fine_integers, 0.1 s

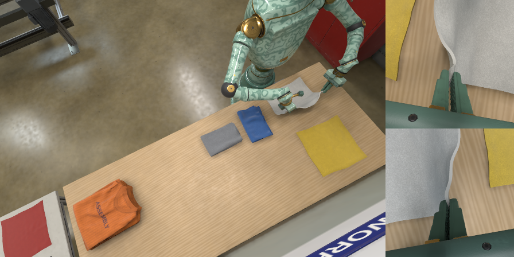R 427 -134 933, 17 37 -91, 98 -2 18, 3. L 426 127 933, 15 -37 -92, -98 2 -17, 5. Base. Camera 738 -822 2189, -36 8 -93, 45 89 -9
42682,-13363,93260,-20672,-20941,-5898,256,42564,12723,93275,20192,-21335,5775,514,0,0,0

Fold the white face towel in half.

42767,-13356,93286,-20671,-20967,-5910,17,42621,12728,93234,20197,-21330,5764,681,-1059,-1,0
